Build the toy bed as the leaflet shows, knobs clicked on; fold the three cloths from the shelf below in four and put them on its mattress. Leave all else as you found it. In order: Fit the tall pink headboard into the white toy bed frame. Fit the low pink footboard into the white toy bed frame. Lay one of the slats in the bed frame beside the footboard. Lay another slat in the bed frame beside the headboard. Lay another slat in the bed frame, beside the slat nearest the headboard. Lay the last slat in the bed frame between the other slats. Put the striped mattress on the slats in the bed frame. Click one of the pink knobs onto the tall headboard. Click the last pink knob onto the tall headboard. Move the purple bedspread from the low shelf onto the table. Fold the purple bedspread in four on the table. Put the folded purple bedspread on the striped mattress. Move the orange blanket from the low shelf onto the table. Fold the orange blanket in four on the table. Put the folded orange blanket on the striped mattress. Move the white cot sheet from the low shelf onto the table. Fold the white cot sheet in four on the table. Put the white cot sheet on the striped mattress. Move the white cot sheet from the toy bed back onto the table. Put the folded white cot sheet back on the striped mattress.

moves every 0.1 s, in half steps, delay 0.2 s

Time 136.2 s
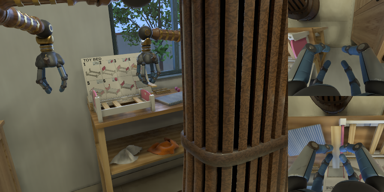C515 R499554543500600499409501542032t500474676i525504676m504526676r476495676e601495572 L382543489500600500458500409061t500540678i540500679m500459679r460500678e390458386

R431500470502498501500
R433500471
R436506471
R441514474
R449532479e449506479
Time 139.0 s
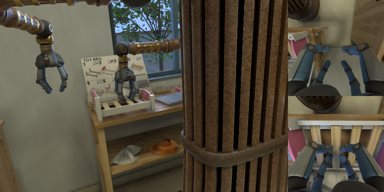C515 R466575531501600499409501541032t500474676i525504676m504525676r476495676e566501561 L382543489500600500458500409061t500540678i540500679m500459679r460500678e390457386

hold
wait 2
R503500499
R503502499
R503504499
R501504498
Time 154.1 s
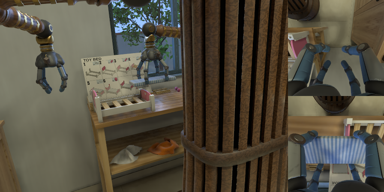C515 R505550546500600500409500542156t500411681i588500682m500586682r415499682e605491573 L382543489500600500458500409061t500540678i540500679m500459679r460500678e390458386

R442498475t500516499i483499498m500481498r515498498
R442498475t500517499e434494491
R442498475e435492490
R442498475i488502500e437492488
R442498475
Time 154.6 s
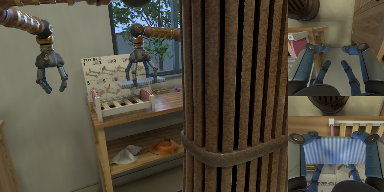C515 R488550540501600500409501541149t500414680i582497681m499583680r418500680e587491572 L382543489500600500458500409061t500540678i540500679m500459679r460500678e390458386

R442498475
R442498475
R443498473
R447502475e443492478
R455512481r511498500e454494480
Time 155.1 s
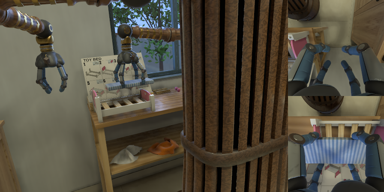C515 R473550534501600500409501541145t500416680i581499680m500581680r420499680e569490567 L382543489500600500458500409061t500540678i540500679m500459679r460500678e390458386

R465522485
R479536489
R490548494
R499548497
R503542499
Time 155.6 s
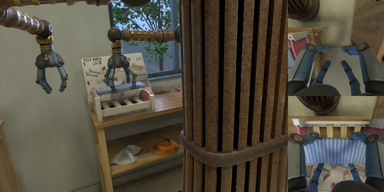C515 R460554529501600500409501541144t500417680i580499681m500581680r421499680e558490562 L382543489500600500458500409061t500540678i540500679m500459679r460500678e390457386

R503532499m500487500r510499500e499512494
R504522498e498506496
R503510499
R503502499i491499499
Rm499486500
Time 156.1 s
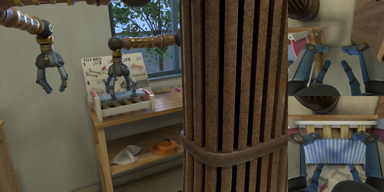C515 R459566528500600500409500541144t500417680i580499681m500581680r421499680e558495560 L382543489500600500458500409061t500540678i540500679m500459679r460500678e390457386

hold
hold
R503500499
R503502499i493500500
R503504499
R501506498r510499500
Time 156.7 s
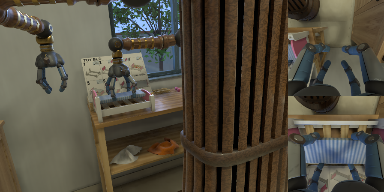C515 R459567528500600500409500541143t500418680i578498680m499580680r421499680e559495560 L382543489500600500458500409061t500540678i540500679m500459679r460500678e390457386

R501506498
R503506499
R503506499
R504506498
R504506498
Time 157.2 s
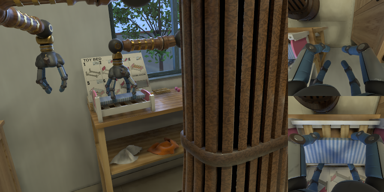C515 R459569528500600500409500541142t500418680i578498680m499580680r421499680e559496559 L382543489500600500458500409061t500540678i540500679m500459679r460500678e390457386

R503508499
R503508499
R503506499
R503506499
R501506498
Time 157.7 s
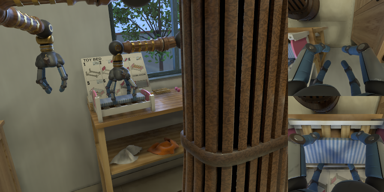C515 R459572528500600500409500541142t500418680i578498680m499580680r421499680e559498559 L382543489500600500458500409061t500540678i540500679m500459679r460500678e390457386

R501506498
R503506499
R503506499
R503506499
R504506498
